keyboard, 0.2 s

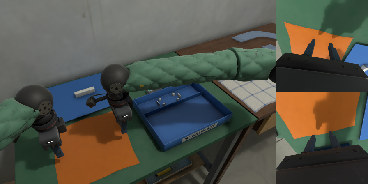R -70 551 437, 0 100 0, -40 0 91, 45. L -269 552 348, 0 100 0, -41 0 91, 45. Camera 608, -1 67 74, 100 2 0

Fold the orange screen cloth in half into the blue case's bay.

R> a2 f20 s1 L> a1 f20 s2
